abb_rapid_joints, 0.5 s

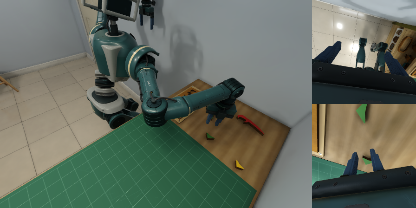R joints 90 127 -82 106 -85 98 -54, 153 -604 63, 0 4 -100, 56 -83 -3, 31. L joints 143 40 -114 99 131 -98 54, 394 185 270, 0 0 -100, 0 -100 0, 110. Torso joints 255. Base. Camera -340 -719 578, 50 52 -70, 74 -67 4
T_ROB_R: MoveAbsJ [89.6,126.7,-82.3,106.1,-85.5,97.7,-54.2], vmax, fine, tool0;
T_ROB_R: g_MoveTo 31.2;
T_ROB_L: MoveAbsJ [143.4,39.8,-113.6,99.2,130.6,-97.5,53.6], vmax, fine, tool0;
T_ROB_L: g_MoveTo 110.0;
Set_torso [254.6];
Set_base [0.0,0.0,0.0];

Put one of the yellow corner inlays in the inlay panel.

T_ROB_R: MoveAbsJ [88.4,120.0,-82.0,73.4,-91.4,96.8,-105.3], vmax, fine, tool0;
T_ROB_L: MoveAbsJ [143.3,39.8,-113.6,99.2,130.6,-97.5,53.6], vmax, fine, tool0;
Set_base [-0.1,0.2,0.0];
